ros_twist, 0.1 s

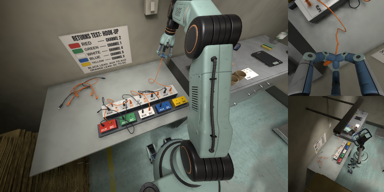R 564 -121 1075, -6 16 -99, 85 52 3, 0, tips 0 -9 132, 3 3 133, -7 4 133. Base. Camera 39 189 1503, 51 -17 -85, -31 -95 0

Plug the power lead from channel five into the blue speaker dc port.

twist: {linear: {x: -0.004, y: -0.004, z: 0.085}, angular: {x: 0.00, y: 0.00, z: 0.00}}
gripper: {position: 0.021}
thumb: {thumb_x: 0.000, thumb_y: -0.015, thumb_z: 0.020}
index: {index_x: 0.010, index_y: 0.010, index_z: 0.040}
middle: {middle_x: -0.009, middle_y: 0.018, middle_z: 0.041}
cmd_vel: {linear: {x: 0.000, y: 0.000}, angular: {z: 0.00}}
